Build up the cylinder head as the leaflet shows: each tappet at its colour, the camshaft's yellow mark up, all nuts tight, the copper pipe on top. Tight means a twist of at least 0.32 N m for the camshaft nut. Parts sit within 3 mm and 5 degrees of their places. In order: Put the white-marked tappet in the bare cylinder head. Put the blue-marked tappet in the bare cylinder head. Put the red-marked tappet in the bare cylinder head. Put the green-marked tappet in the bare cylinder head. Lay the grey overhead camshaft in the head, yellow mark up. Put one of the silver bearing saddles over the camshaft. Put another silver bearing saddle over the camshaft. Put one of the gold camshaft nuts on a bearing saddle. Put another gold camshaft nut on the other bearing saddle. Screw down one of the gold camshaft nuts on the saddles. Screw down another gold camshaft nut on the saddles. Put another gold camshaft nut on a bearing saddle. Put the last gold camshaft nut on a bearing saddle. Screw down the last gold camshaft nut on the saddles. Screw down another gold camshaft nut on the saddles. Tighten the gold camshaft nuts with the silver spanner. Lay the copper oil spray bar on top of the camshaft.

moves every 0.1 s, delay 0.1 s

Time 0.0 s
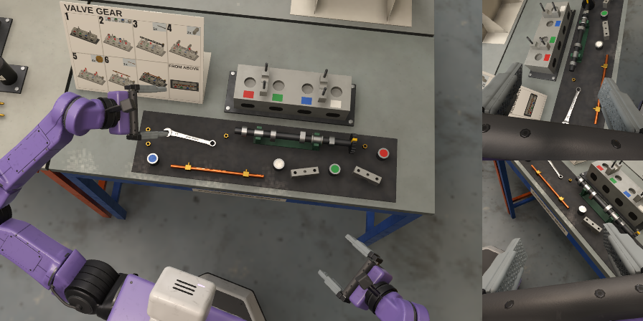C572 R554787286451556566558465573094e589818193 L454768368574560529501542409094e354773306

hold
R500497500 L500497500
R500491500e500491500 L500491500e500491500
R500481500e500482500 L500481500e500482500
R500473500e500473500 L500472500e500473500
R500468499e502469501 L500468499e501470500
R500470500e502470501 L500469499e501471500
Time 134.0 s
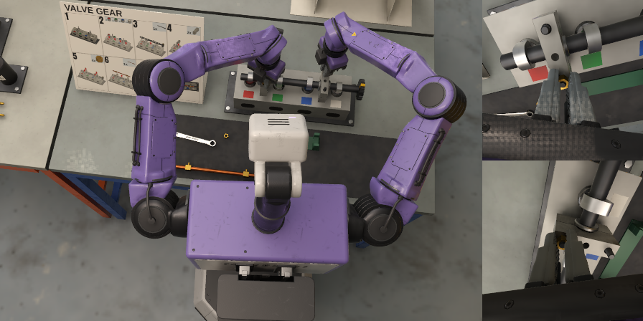C572 R564827427500600500503500400012e606739362 L517827417500600500562500421012e454738374

R500500499499562500500 L500500500500571500500e496505502
R500500499499558500500 L500500500500566500500
R500500499500546500500 L500500500500552500500
R500500499500534500500 L500499500500538500500
R500500499500527500500 L500499500500529500500
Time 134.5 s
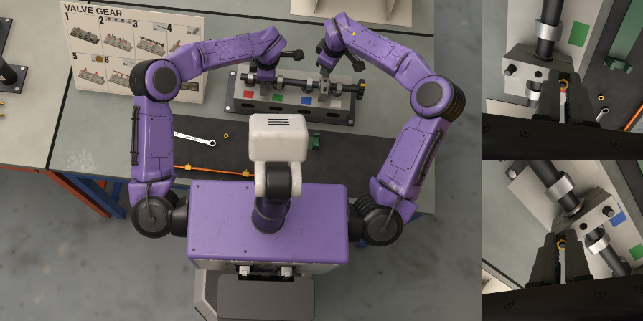C572 R564827427500600500431500427012e605738362 L517827418500600500478500402012e452740374

R500500499499526500500e496496500 L500499500500528500500
R500500499500528500500 L500499500500528500500
R500500499500527500500 L500500500500527500500
R500500499500519500500 L500500500500519500500
hold
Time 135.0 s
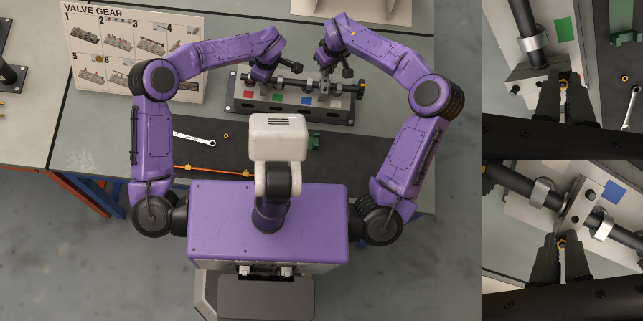C572 R564827427500600500410500456012e603736362 L517827418500600500444500417012e452741375

hold
hold
R500500499499501500510 L500500500500501500510
R500500499499501500509 L500500500500501500509
hold
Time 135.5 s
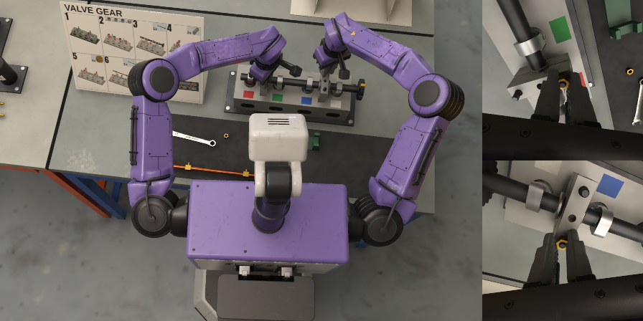C572 R564827427500600500408500461022e603736362 L517827418500600500440500420022e452741375

hold
R499498500 L500498500
R498488498500499500500 L497488500501498499500
R496478493500497500500 L492479500502494497500
R489476478500489500500 L476479502505483493500
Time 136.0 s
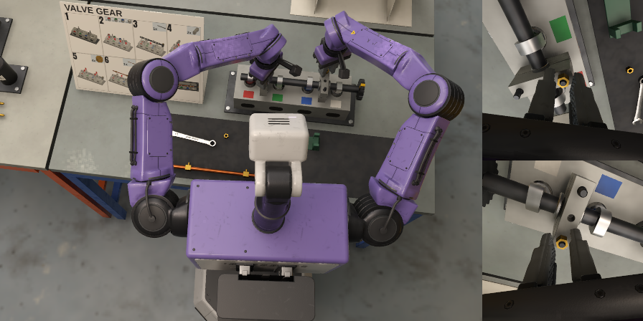C572 R563824426500600499408500460021e603735361 L517824418501600501442502419021e450740374

R479482462501479500500 L459487503508472487500e443484483
R464495453500464500500 L442495506512460482500e425487474
R452507454500451500500 L433497507514454478503
R445517461499441500500 L428498508515450477500
R443523469500436500500 L427498508515449476503
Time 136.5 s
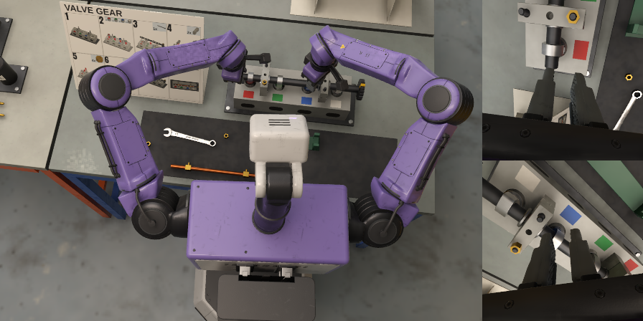C572 R546823408500600500450500413021e603730358 L490821421521594528505528404026e420735363

R444525475500435500500 L426498508515449477500
R444526477500434500503 L426497508515449477503
R444526477500435500500 L425497508515449477500
R443527478500434501500e459516518 L423497508516449476503
R443527479500435501500 L420497508516448477500
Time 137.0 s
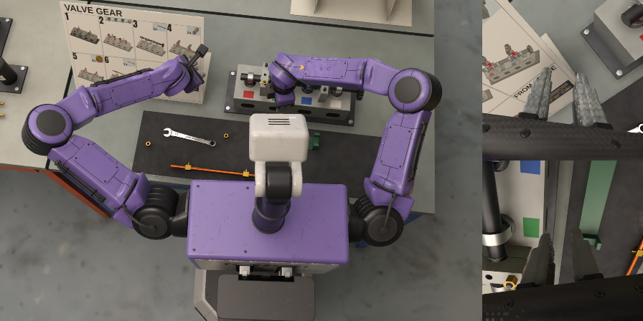C572 R524834399501600500536500407024e588736367 L462820424519578560571531437032e393743341

R443527479500435501500 L419497507516448477500
R444527479500435501500 L420497506515449478500
R445527479500435501503 L424498505514452480508
R446526479500436501500 L434499504512459484500
R448526481500440501503 L447501503509468488500
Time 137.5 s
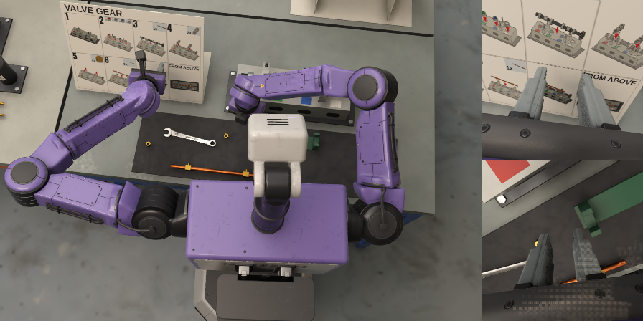C572 R497846390500600499599499486030e569747372 L428818427489559580599505510040e381767322

R460525489500453501500 L467501501506480493500
R474523497501469501500 L483501501
R489516503501485501500
hold
hold
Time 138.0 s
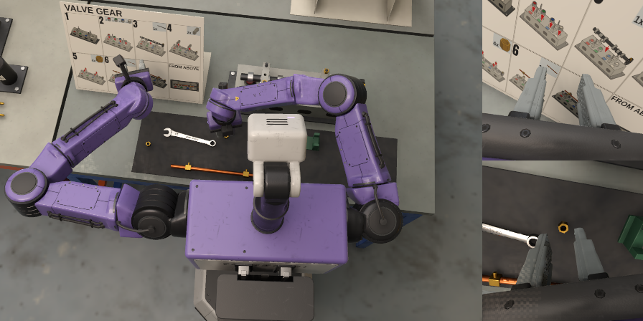C572 R488854388500600500597500523030e558755373 L422819428482557580598500522040e380770319

hold
hold
R500510500
R500519501500501500500
R501525501
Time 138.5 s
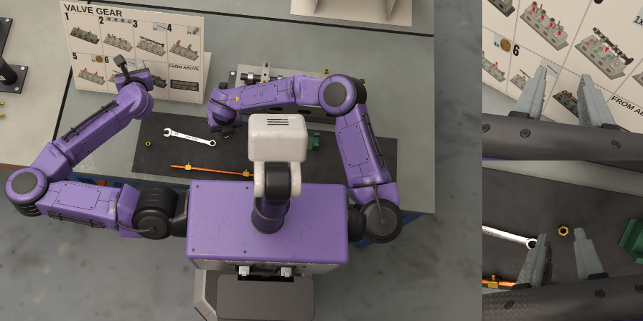C572 R488858388500600500597500523030e558757373 L421819428482557580597500522040e380770319

R500521501e493511500
R500513501
R500506499
hold
R501500500500500500491
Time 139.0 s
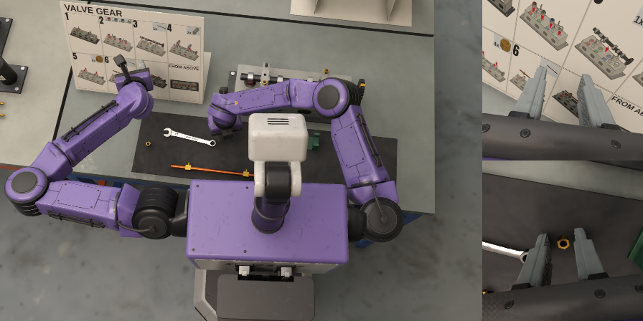C572 R488862388500600500597500522030e556760373 L421819428482557580597500522040e380769320

hold
hold
R500501500
R500501500500500500479
hold
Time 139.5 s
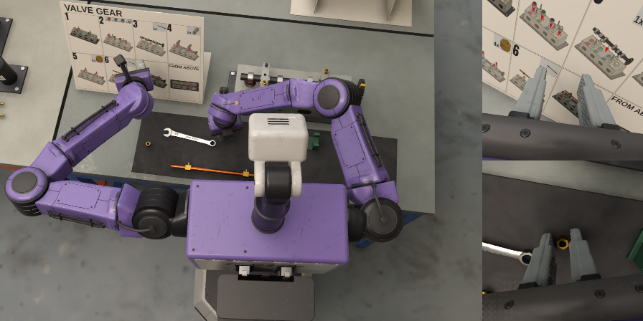C572 R488862389500600500597500522012e556760373 L421819428482557580597500522040e380769320

hold
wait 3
L501511485492496496500
L503523470483491491496
L505537451473486486500
L507544441467483483500
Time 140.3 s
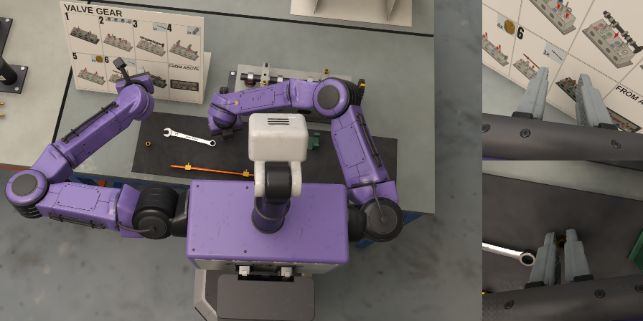C572 R488862389500600500597500522012e556760373 L422825420481570569595496531036e380771318

L508548433463481481500
L510549430462481480495
L510547429462481480500
L510545432464482481500
L508539447471485486500
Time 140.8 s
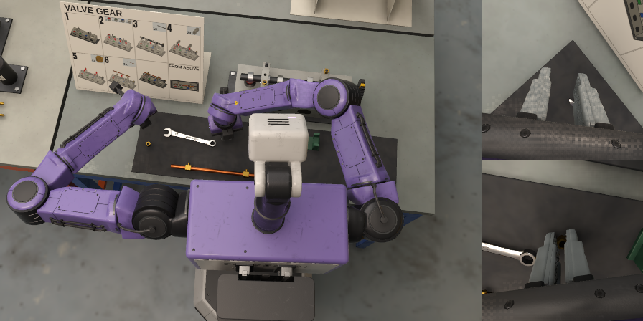C572 R488862389500600500597500522012e556760373 L426847388495599514580496560031e380776315

L506533463480490490500
L503521481489495495500
R500500500
hold
hold
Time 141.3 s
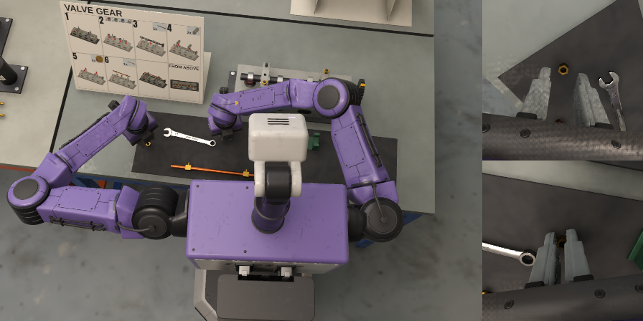C572 R488862389500600500597500522012e556760373 L427854381500600500576500565031e380774316

L500510500
L501520501
L501526500
L501522501
L501514501
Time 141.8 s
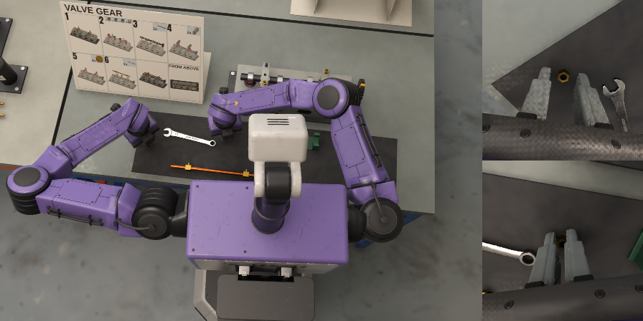C572 R488862389500600500597500522012e556760373 L427862382500600499576500565031e381768322

hold
L500501500
L500499500500500500490
L500500500
hold
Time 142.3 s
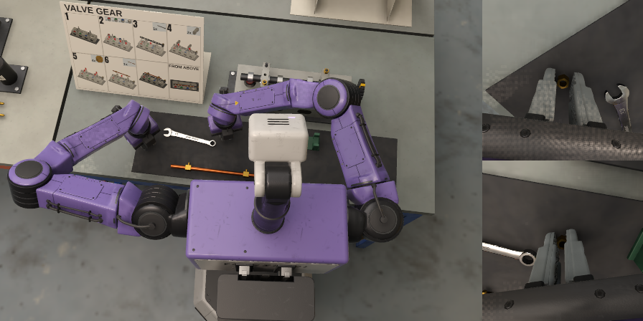C572 R488862389500600500597500522012e556760373 L427862382500600499576500565021e381767324

hold
hold
L500500500500500500479
hold
hold
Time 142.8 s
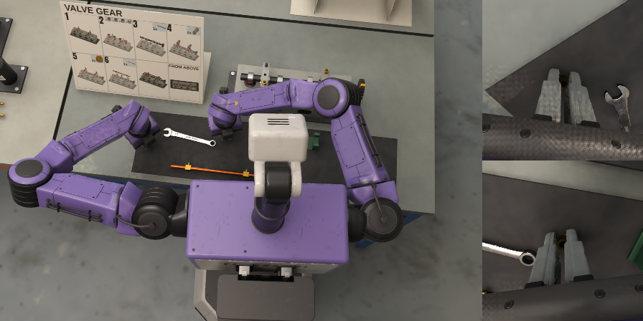C572 R488862389500600500597500522012e556760373 L427863382500600499576500565012e381767324

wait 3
R504486501500497500500 L504486502500499500500
R510473503500492500500 L510474505500496500500
R526463509500478500500 L524466514500489501500e506483519
R542464513500465500500 L539469521500482501500e516467544
R556466518500453500500 L553473530500476501500
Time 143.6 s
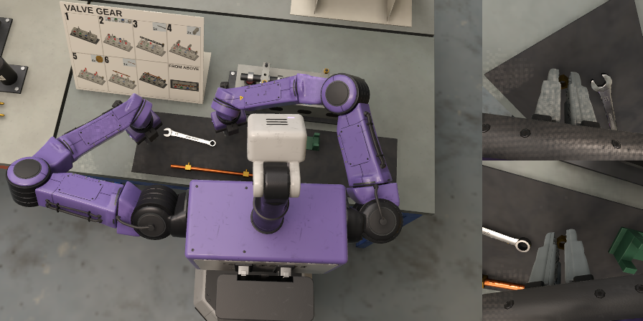C572 R495852391500600500591500542012e564752373 L433853385499600500568501573012e383762329

R563467521500448500500 L561474534500474500500
R565466522500445499500 L564474536500472499500
R565465521500445499500 L564473535501472498500
R564464520500444499500 L563472534501471498500
R564465520499445499500 L562472534501472499500
